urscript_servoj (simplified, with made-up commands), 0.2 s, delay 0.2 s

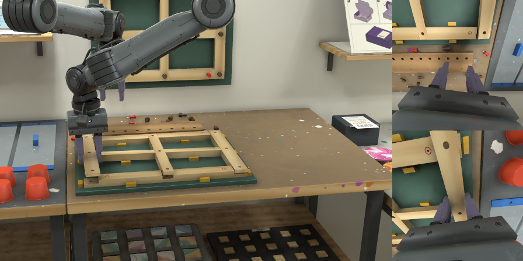R joints -10 -5 -70 64 32 -63 43, 108 96 42, 4 -3 -100, 5 100 -2, 34. L joints 0 -2 -40 81 10 -82 14, 340 -3 132, -1 0 -100, 29 96 0, 43. Torso joints 786. Base. Camera -1293 260 608, 90 -29 -33, -30 -95 2
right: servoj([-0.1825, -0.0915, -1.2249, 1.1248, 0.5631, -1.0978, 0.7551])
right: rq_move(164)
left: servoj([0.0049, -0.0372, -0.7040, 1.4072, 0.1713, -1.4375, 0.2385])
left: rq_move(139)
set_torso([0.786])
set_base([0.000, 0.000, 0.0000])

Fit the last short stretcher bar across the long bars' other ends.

right: servoj([-0.1743, -0.0823, -1.2331, 1.1085, 0.5786, -1.1070, 0.7516])
right: rq_move(189)
left: servoj([0.0078, -0.0432, -0.7060, 1.4008, 0.1719, -1.4354, 0.2402])
set_base([0.000, 0.000, 0.0001])
